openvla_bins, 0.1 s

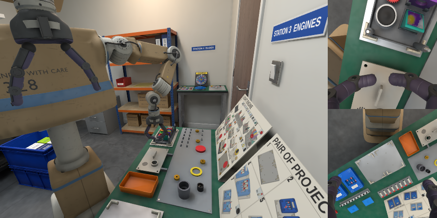R -223 -40 325, 6 94 34, 75 -27 60, 126, tips 0 -74 146, 0 74 147. L -41 167 827, 6 94 33, 100 -8 2, 17, tips 0 17 130, 0 -16 131. Base. Camera 1287, -7 -94 -34

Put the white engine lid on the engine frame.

128 128 128 128 128 128 255 128 128 128 128 128 128 126 136 112 130 144 133 34 128 128 128 128 128 128 128 128 128
